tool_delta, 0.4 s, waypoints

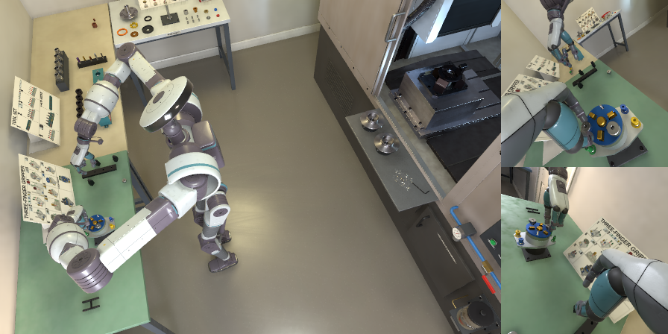R -947 1614 1038, 0 100 0, -64 1 -77, 19, tips 22 30 153, 22 86 155, 9 54 92. L -906 1652 741, -2 100 -1, 29 0 -96, 11, tips 23 -35 153, 24 -77 154, 9 -55 87. Base. Camera 1805, -4 84 53, 100 5 0

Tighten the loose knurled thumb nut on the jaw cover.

R500500500500500500499t500500500i500500500m500500500 L500500500500500500489t495489498i504510498m500500499 B500500500
